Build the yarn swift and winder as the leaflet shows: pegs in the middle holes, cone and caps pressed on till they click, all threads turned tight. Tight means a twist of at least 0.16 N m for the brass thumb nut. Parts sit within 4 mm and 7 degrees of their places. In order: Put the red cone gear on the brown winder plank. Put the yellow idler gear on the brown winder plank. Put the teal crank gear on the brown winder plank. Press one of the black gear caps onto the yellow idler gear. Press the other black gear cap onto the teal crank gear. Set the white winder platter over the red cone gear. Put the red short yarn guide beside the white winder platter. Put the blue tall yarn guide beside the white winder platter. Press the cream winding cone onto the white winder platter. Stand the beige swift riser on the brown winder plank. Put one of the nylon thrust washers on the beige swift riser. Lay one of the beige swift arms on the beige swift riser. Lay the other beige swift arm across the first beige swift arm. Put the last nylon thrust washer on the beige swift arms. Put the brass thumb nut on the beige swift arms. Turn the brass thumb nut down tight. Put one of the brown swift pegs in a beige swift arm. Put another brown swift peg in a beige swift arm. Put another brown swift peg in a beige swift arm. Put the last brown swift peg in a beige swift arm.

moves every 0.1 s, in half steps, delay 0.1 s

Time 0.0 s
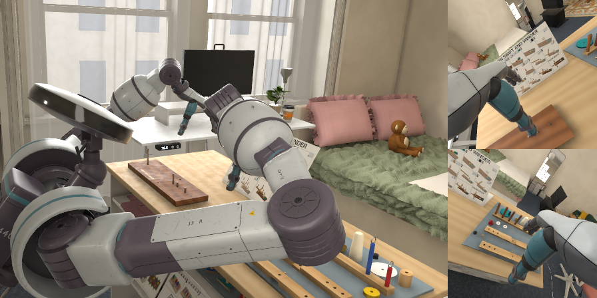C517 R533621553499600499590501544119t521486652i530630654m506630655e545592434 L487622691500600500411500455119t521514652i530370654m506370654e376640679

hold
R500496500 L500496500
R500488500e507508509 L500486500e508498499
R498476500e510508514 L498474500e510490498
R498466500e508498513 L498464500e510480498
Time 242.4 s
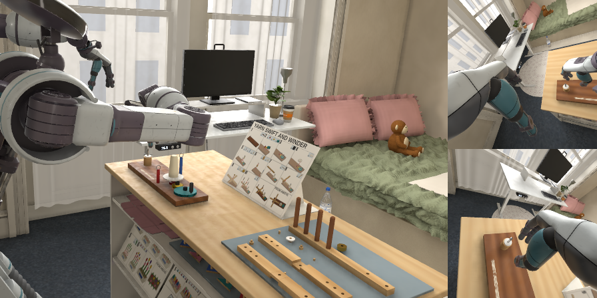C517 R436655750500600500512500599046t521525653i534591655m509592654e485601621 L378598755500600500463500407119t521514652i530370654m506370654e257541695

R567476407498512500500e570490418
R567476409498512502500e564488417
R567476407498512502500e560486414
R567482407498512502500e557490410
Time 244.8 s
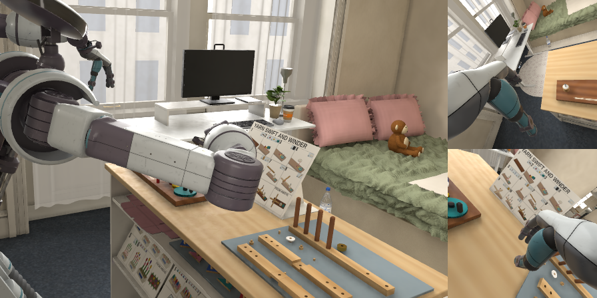C517 R522662633499600500561500579046t521525653i534591655m509592654e515599497 L378598755500600500463500407119t521514652i530370654m506370654e257541695

R567518407500512500500e466488422
R567518407500512500500e465488428
R567518407500512500500e464486432
R567520407500512500500e465490440
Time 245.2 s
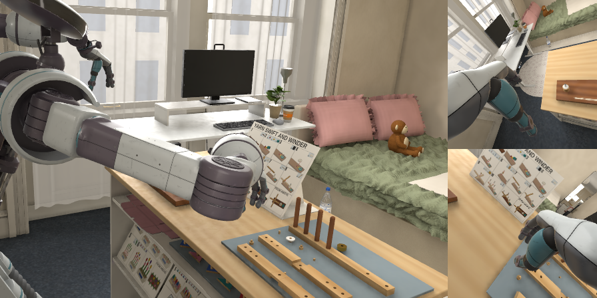C517 R537665614499600500568500573046t521525653i534591655m509592654e508597480 L378597755500600500463500407119t521514652i530370654m506370654e257540695

R569518408500514500500e466484444
R567518407500514500500
R567518405498512500500
R567518407498512500500
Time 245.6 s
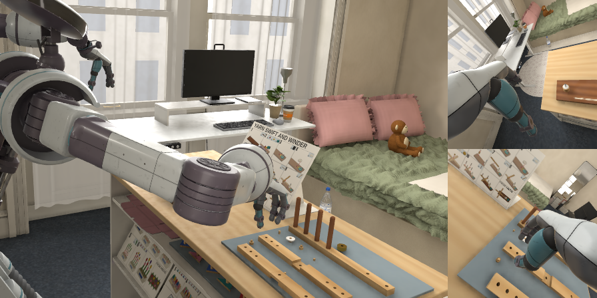C517 R551669594499600500575500566046t521525653i534591655m509592654e501594467 L378597755500600500463500407119t521514652i530370654m506370654e257541695

R569518408500512500500
R567518407500512500500
R567518407500512500500
R565520411500514498500
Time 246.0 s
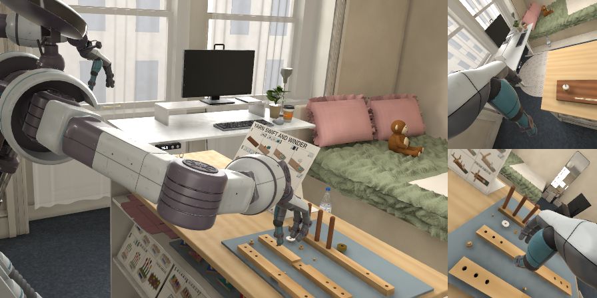C517 R566673575499600500580501560046t521525653i534591655m509592654e494592459 L378597755500600500463500407119t521514652i530370654m506370654e257541695

R554524423500512498500
R542524442500508500500e491496491
R526522466e498496498
R513518484498502498500
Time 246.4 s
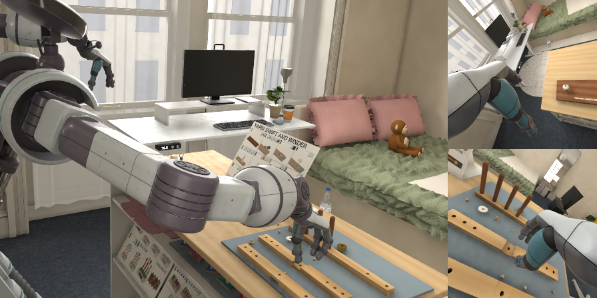C517 R577678558499600500585501553046t521525653i534591655m509592654e491591455 L378597755500600500463500407119t521514652i530370654m506370654e257541695

R503514496
R500504500
R500500500500500500500
hold
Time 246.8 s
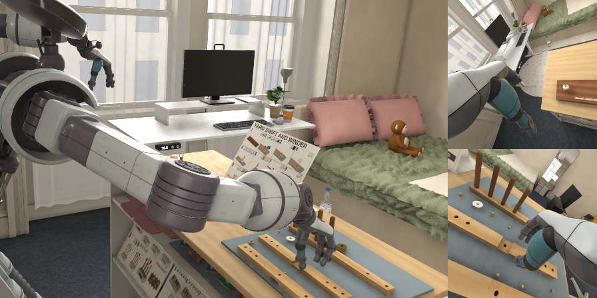C517 R579680556499600500585501552046t521525653i534591655m509592654e491591455 L378597755500600500463500407119t521514652i530370654m506370654e257541695

hold
hold
R498504500
R498508498
R498516498
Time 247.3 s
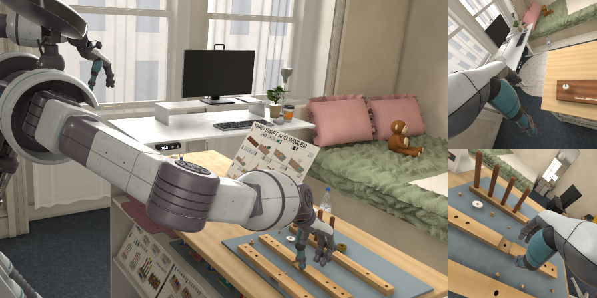C517 R579681556499600500585501552046t521525653i534591655m509592654e491591455 L378597755500600500463500407119t521514652i530370654m506370654e257541695

R496524497
R496526497
R500522498
R502514500
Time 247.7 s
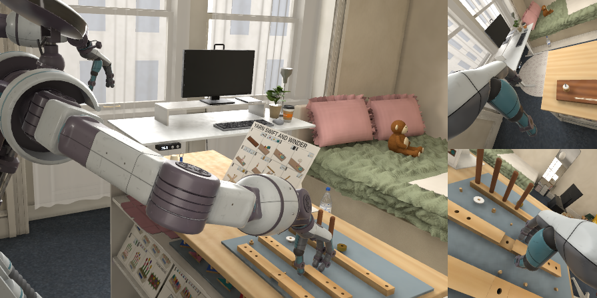C517 R578685556499600500585501552046t521525653i534591655m509592654e491592455 L378597755500600500463500407119t521514652i530370654m506370654e257541695

hold
hold
Rt500503500i500498500m500499500
Rt500506500i500495500m500496500
Ri500495500
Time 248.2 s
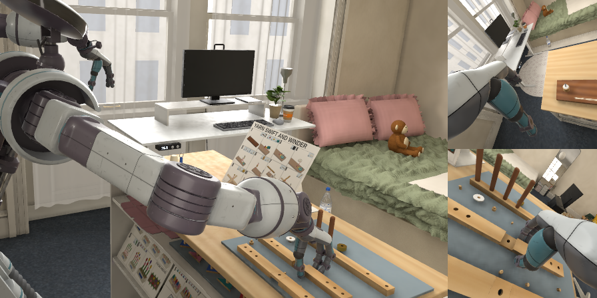C517 R578687556499600500585501552045t521525653i534591655m509591654e491593456 L378597755500600500463500407119t521514652i530370654m506370654e257541695

Rt500505500i500495500m500496500
Rt500504500i500495500m500496500
Ri500499500m500496500
Rt500498500m500496501
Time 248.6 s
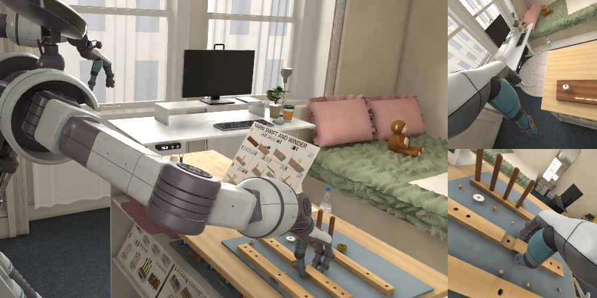C517 R578687556499600500585501552034t521531653i534585655m509586654e491593456 L378597755500600500463500407119t521514652i530370654m506370654e257541695

Rt500505499i499496499m500499500
Rt501515496i499490498m500495498
Rt502526493i499487497m500490496
Rt503527492i499486496m499489495
Ri498485496m499489496
hold
R500500500
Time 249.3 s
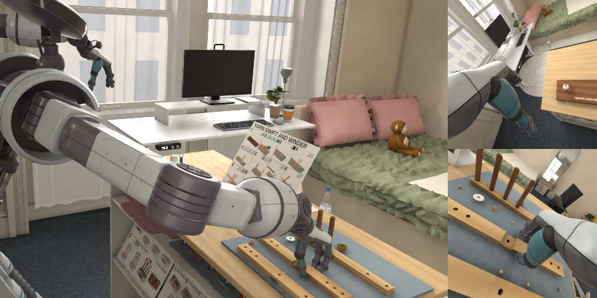C517 R578687556499600500585501552030t521533653i534584655m509584654e491593456 L378597755500600500463500407119t521514652i530370654m506370654e257541695

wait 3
R500498500
R498488502
R495478507
R484468524
R469460544
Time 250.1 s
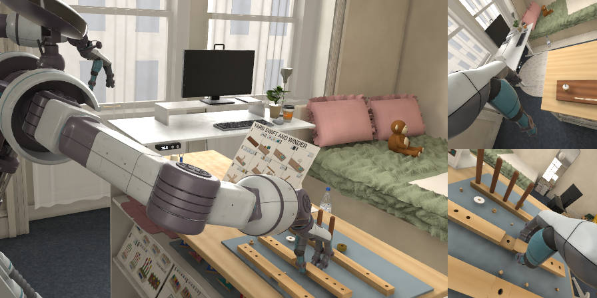C517 R578684557499600500585501552030t521533653i534584655m509584654e491592455 L378597755500600500463500407119t521514652i530370654m506370654e257541695

R453458566
R443462580e517498519
R437466589e524504528
R437466591e527506533
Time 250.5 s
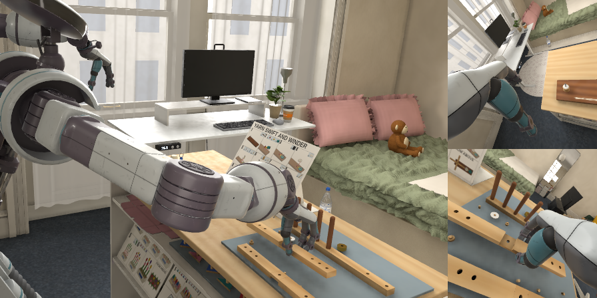C517 R567676571500600500585501552030t521533653i534584655m509584654e493592457 L378597755500600500463500407119t521514652i530370654m506370654e257540695

R433468593e531508537
R435468591e532508541
R435466591e535510548
R435466591e536510554
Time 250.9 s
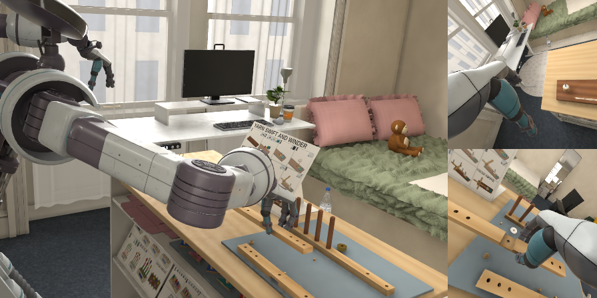C517 R554669590500600500585500552030t521533653i534584655m509584654e499594465 L378597755500600500463500407119t521514652i530370654m506370654e257541695

R433470591e537514558
R435466593e540510567
R433468593e541510573
R435464591e540508579
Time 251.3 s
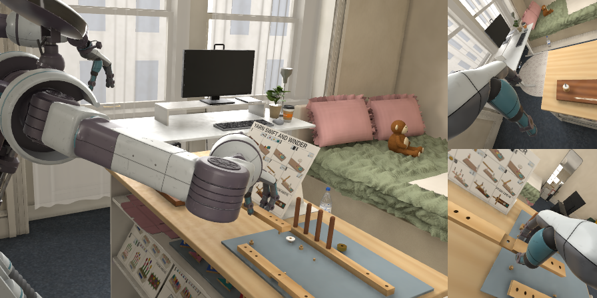C517 R539663609499600500585501552030t521533653i534584655m509584654e507596478 L378598755500600500463500407119t521514652i530370654m506370654e257541696

R435468591500498500500e537508585
R435468591e536506591
R435466593e535502597
R433468593e533502602
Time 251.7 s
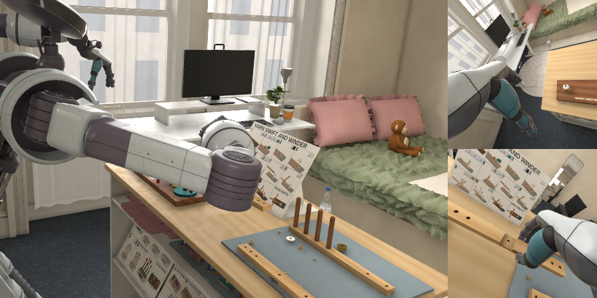C517 R526656628500600500585500553030t521533653i534584655m509584654e515598496 L378597755500600500463500407119t521514652i530370654m506370654e257540695

R435466591e526502605
R433468591e521502609
R433470591e517498612
R433470593e512496615
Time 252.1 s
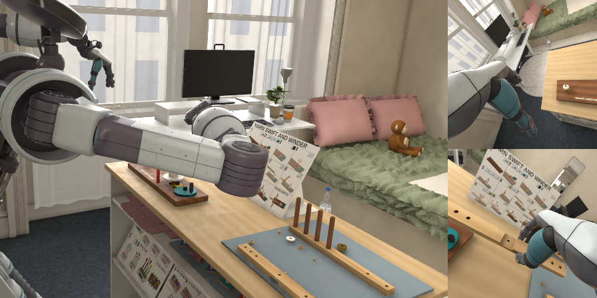C517 R512649647499600500585501553030t521533653i534584655m509584654e520598518 L378597755500600500463500407119t521514652i530370654m506370654e257540696

R435472593502498500500e506496616
R433482593e500500615
R433490593e492502618
R433494595e485502619
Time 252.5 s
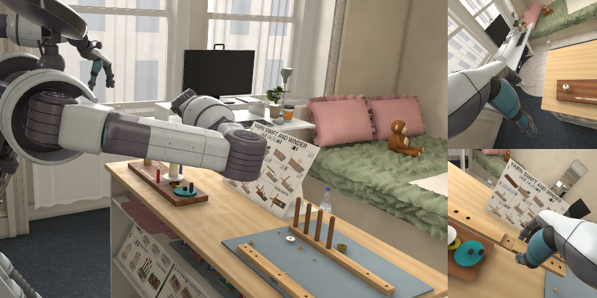C517 R498645667499600500585501553030t521533653i534584655m509584654e522598543 L378598755500600500463500407119t521514652i530370654m506370654e257541696

R431498594e479504618
R431500594e474504615
R431498594e468500612
R431500594e463502610
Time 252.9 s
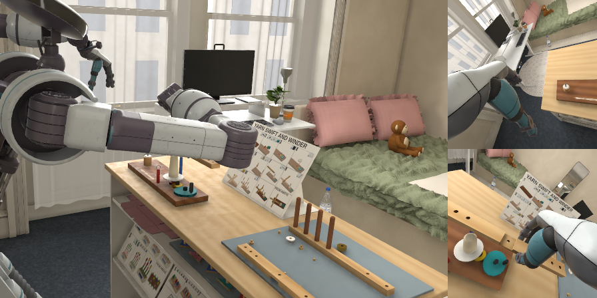C517 R483644687499600500585501553030t521533653i534584655m509584654e517598568 L378597755500600500463500407119t521514652i530370654m506370654e257541695

R431498592e457502607
R433498593e451500604
R433498595e446498601
R431500594e442498598
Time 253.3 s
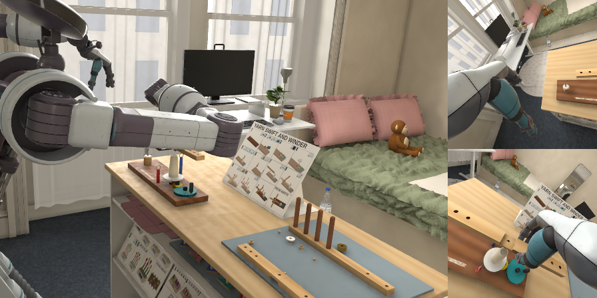C517 R468644706499600499585501553030t521533653i534584655m509584654e508598591 L378597755500600500463500407119t521514652i530370654m506370654e257541695

R431500594502498500500e439496594
R431500592e437474591
R433498593e433456589
R433500593e428468584
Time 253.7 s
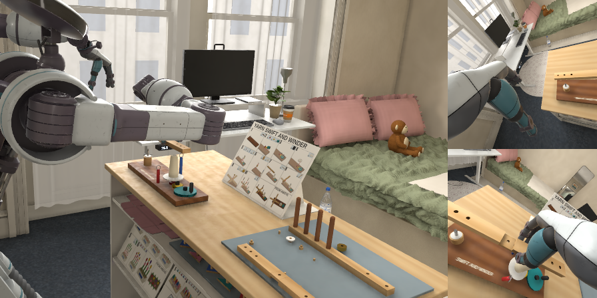C517 R454645726499600499584502554030t521533653i534584655m509584654e495596612 L378597755500600500463500407119t521514652i530370654m506370654e257541696

R435512589e423494577
R441524582e422510571
R451536569502498498500e433516554
R459544556
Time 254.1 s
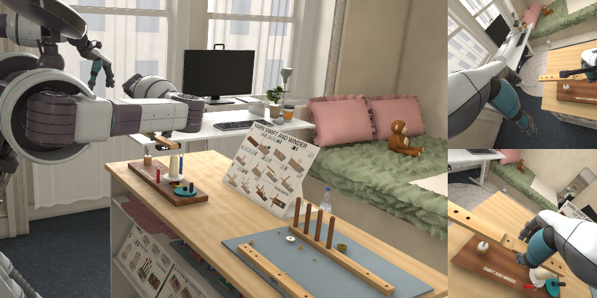C517 R440648744499600499584502554030t521533653i534584655m509584654e479593628 L378598755500600500463500407119t521514652i530370654m506370654e257540696

R471540542e453534529
R479534529
R487530518
R495526509
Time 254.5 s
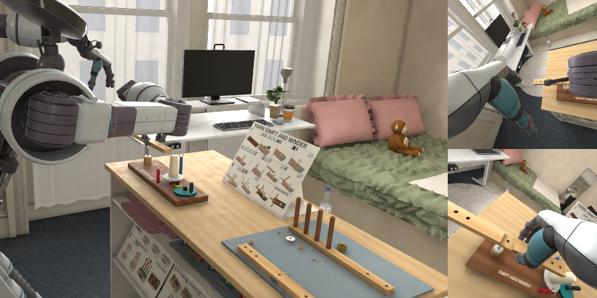C517 R434656753499600499584501554030t521533653i534584655m509584654e467598636 L378597755500600500463500407119t521514652i530370654m506370654e257541695

R497522504
R502516500
R502508500
R500504500
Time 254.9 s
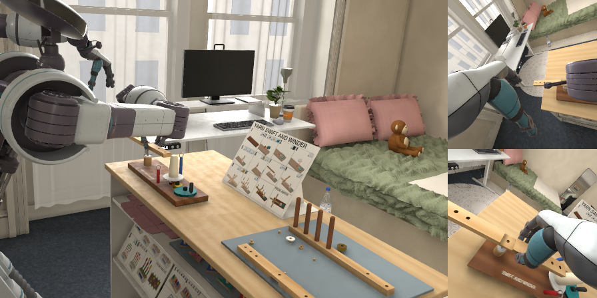C517 R433660754499600500584501555030t521533653i534584655m509584654e465601636 L378597755500600500463500407119t521514652i530370654m506370654e257541695

hold
hold
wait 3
R502502498502500502500
R504506499505500505500
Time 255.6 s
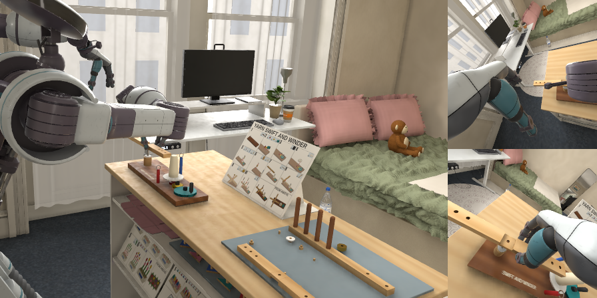C517 R433661754499600500584501555030t521533653i534584655m509584654e465601636 L378597755500600500463500407119t521514652i530370654m506370654e257541695

R504508499507502507500
R502510500
R500510500
R500510500
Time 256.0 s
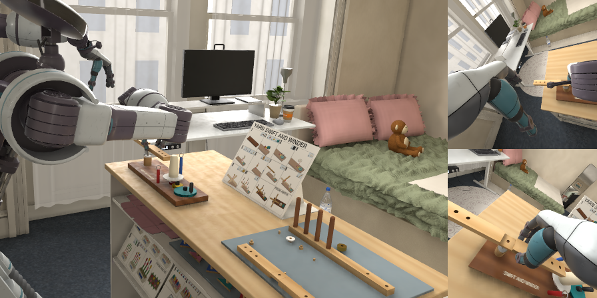C517 R434663754496600503584502554030t521533653i534584655m509584654e467604635 L378597755500600500463500407119t521514652i530370654m506370654e257541695

R500508500
R500506500
hold
hold
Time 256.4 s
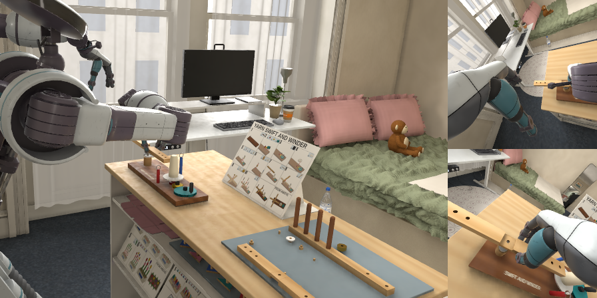C517 R434664754496600503584502554030t521533653i534584655m509584654e467605635 L378597755500600500463500407119t521514652i530370654m506370654e257541695

hold
R500500500
R500504500
R500508500
R500510498
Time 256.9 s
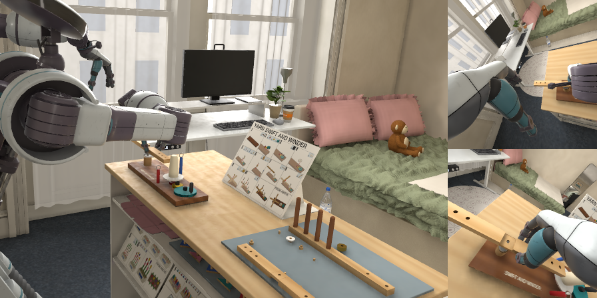C517 R434665754496600503584502554030t521533653i534584655m509584654e467605635 L378597755500600500463500407119t521514652i530370654m506370654e257541695

R500510500
R500510500
R500498500
hold
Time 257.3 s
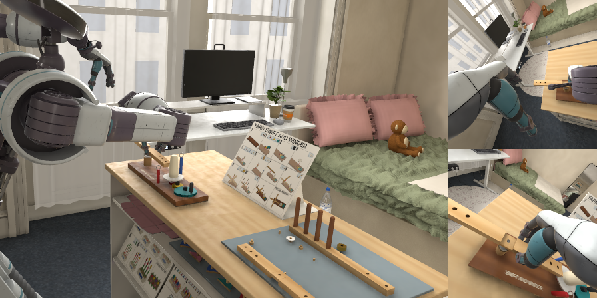C517 R434667754496600503584502554030t521533653i534584655m509584654e467606634 L378597755500600500463500407119t521514652i530370654m506370654e257541695

hold
hold
hold
hold
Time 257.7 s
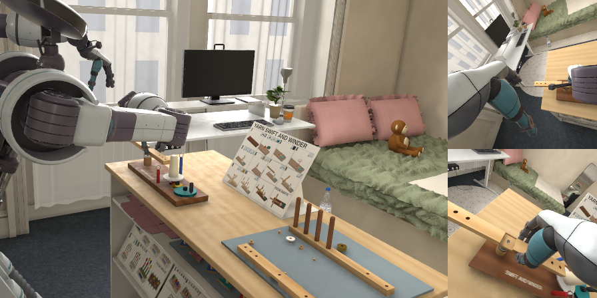C517 R434667754496600503584502554030t521533653i534584655m509584654e467606634 L378597755500600500463500407119t521514652i530370654m506370654e257541695

hold
R500502500
R500506500
R500510500
R500510500
R500510500
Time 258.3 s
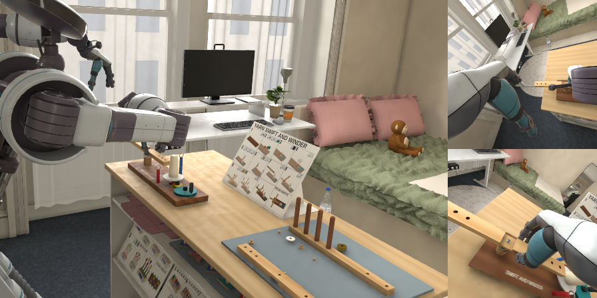C517 R434668754496600503584502554030t521533653i534584655m509584654e466607634 L378597755500600500463500407119t521514652i530370654m506370654e257541695

R500510500
R500510500
R500510500502500500500
R500510500
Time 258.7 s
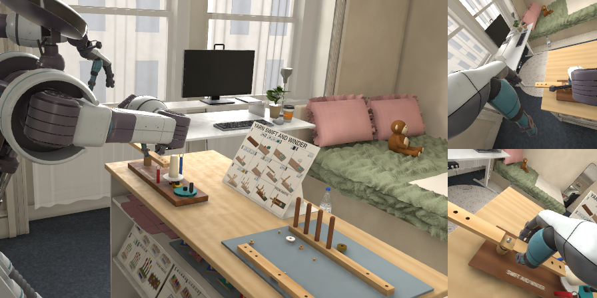C517 R434670754496600503584502554030t521533653i534584655m509584654e466608634 L378597755500600500463500407119t521514652i530370654m506370654e257541695

R500510498
R500506500
R500502500
hold
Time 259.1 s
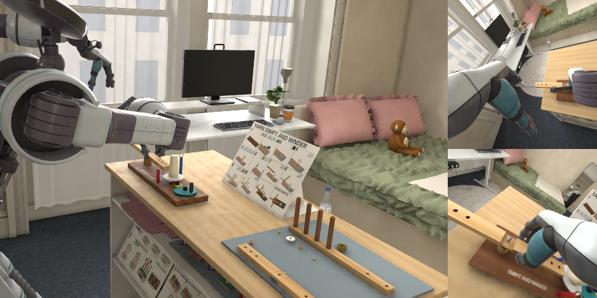C517 R434672754496600504584502554030t521533653i534583655m509584654e466610634 L378597755500600500463500407119t521514652i530370654m506370654e257541695

hold
R500502500t502517496i499490498m500492498
Rt500504499i500498499m500498499
R500502500t500499500i500501500m500501500
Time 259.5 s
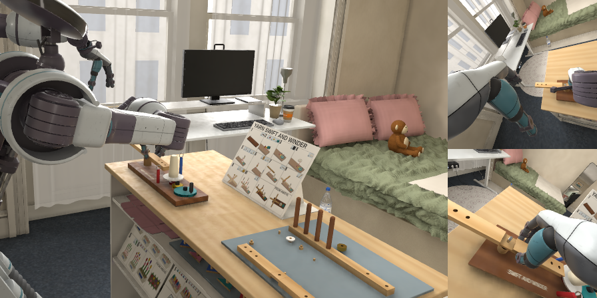C517 R434672754496600504584501554030t521533653i534584655m509584654e466610634 L378597755500600500463500407119t521514652i530370654m506370654e257541695

hold
Rt500499500i500501500m500501500
Ri500501500m500501500
Rt500499500i500502500m500502500
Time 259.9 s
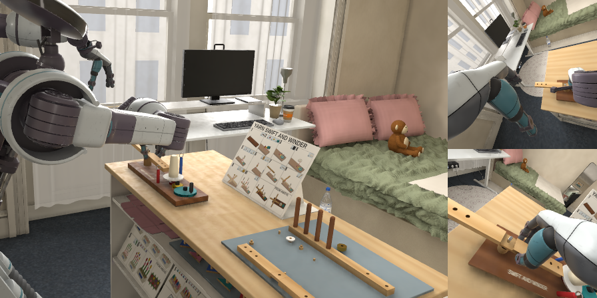C517 R434672754496600504584502554034t521531653i534585655m509586654e466610634 L378597755500600500463500407119t521514652i530370654m506370654e257541695

hold
hold
Rt501499500m500499500
Rm500499500
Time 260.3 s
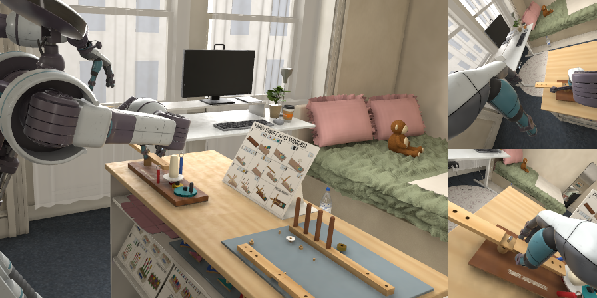C517 R434672754496600504584502554037t520530653i534587655m509588654e466610634 L378597755500600500463500407119t521514652i530370654m506370654e257541695

hold
Rt500499500
R500498500t500497500i500502500m500503500
R500494500
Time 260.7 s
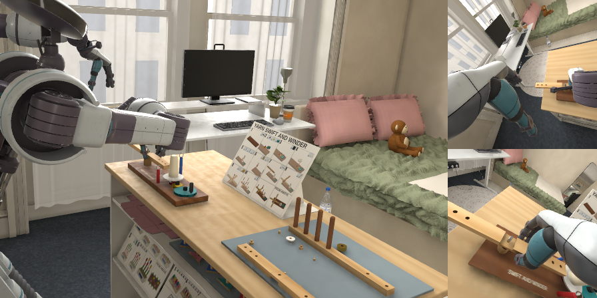C517 R434672754496600504584502554037t521529653i534587655m509587654e466610634 L378597755500600500463500407119t521514652i530370654m506370654e257541695

R500484498
R503470496t500497500i500502500m500502500
R508456487i500502500e519474495
R519448469e539470482
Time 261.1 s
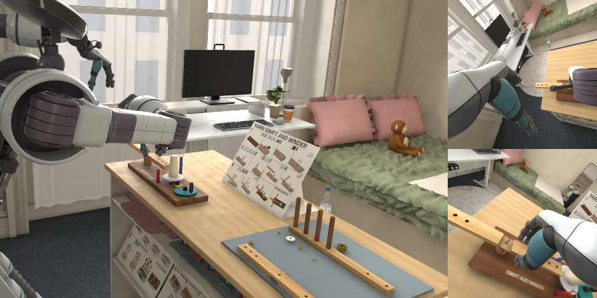C517 R434668753496600504584501554044t521526653i534590655m509590654e467608634 L378597755500600500463500407119t521514652i530370654m506370654e257541695

R531448446498500500500e558474465
R544454426e573482447
R552456413e579484435
R555458405e580484428
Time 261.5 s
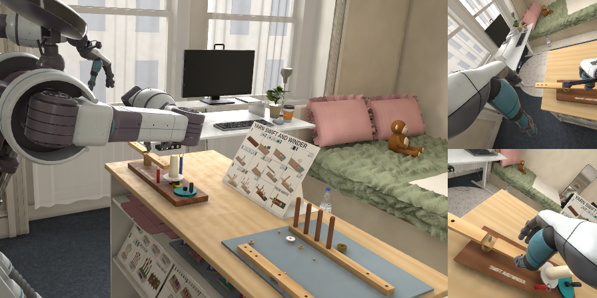C517 R441657741497600504584501554046t521525653i534591655m509591654e478603627 L378597755500600500463500407119t521514652i530370654m506370654e257541695

R554460403e577486425
R556462403e571486422
R555466405496500499500e565486419
R558476404e562488415
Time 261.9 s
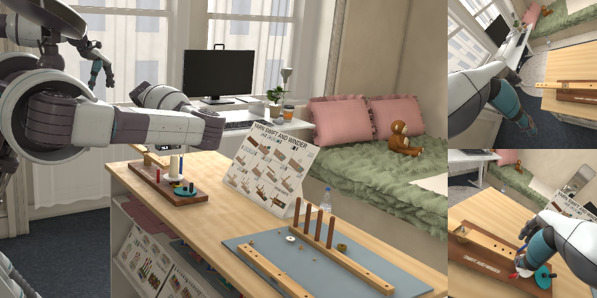C517 R453649721497600504584500554046t521525653i534591655m509591654e495600610 L378597755500600500463500407119t521514652i530370654m506370654e257541695

R558490400e559496410
R558502398e556502403
R558510400e550506401
R558518400e544508398
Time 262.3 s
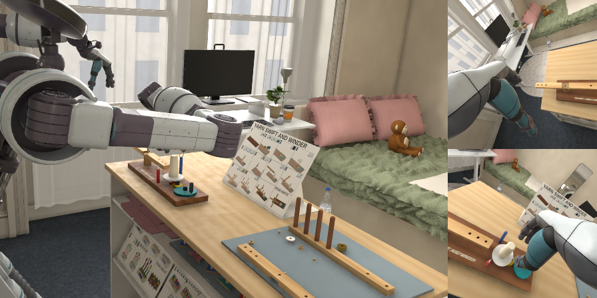C517 R465647700497600504584500554046t521525653i534591655m509591654e508599591 L378598755500600500463500407119t521514652i530370654m506370654e257541695

R558522400496502499500e539510393
R558522400e533508390
R558522400e530506385
R556524399e524506382
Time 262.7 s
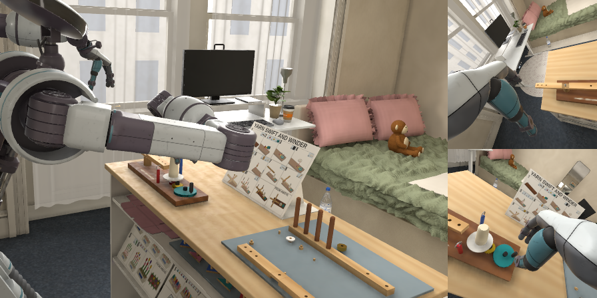C517 R476650682498600503585500553046t521525653i534591655m509591654e517601569 L378597755500600500463500407119t521514652i530370654m506370654e257540695

R556524399e516504383
R558522402e511500378
R558524400e505500375
R558520402498500500500e499496376
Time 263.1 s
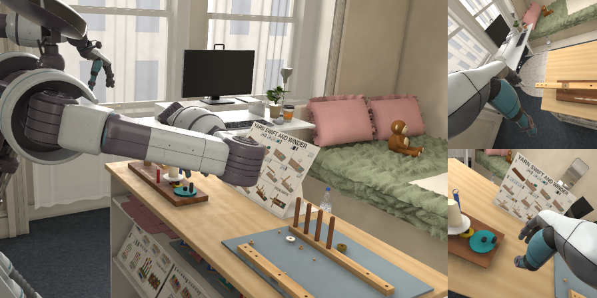C517 R490656658498600502585501553046t521525653i534591655m509591654e521602543 L378597755500600500463500407119t521514652i530370654m506370654e257541695

R556520401e491494377
R556520401e483494376
R556524399e477492375
R558522400498502500500e472488378
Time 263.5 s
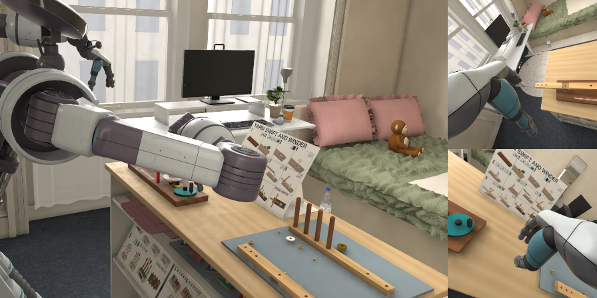C517 R502660638498600502585501553046t521525653i534591655m509591654e520601516 L378597755500600500463500407119t521514652i530370654m506370654e257540695

R558520402e466486381
R558520402e459484384
R556524399e455482390
R556522399
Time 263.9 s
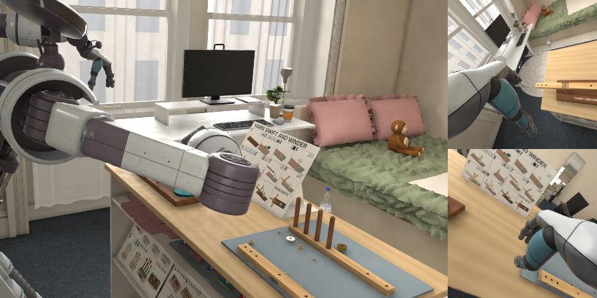C517 R514665617498600501585501553046t521525653i534591655m509591654e513598491 L378598755500600500463500407119t521514652i530370654m506370654e257540695

R558520402
R558520402
R556522399
R556522401498502498500
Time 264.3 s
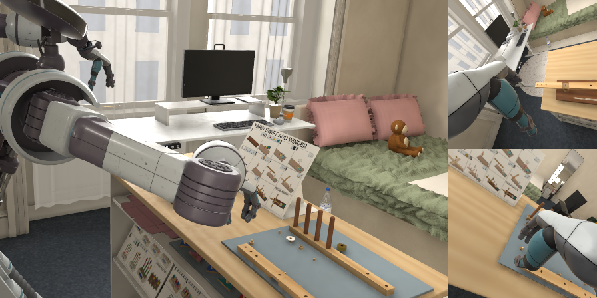C517 R526669596498600501585501553046t521525653i534591655m509591654e502595469 L378597755500600500463500407119t521514652i530370654m506370654e257541695

R556522401
R556522401
R553522407
R545526422
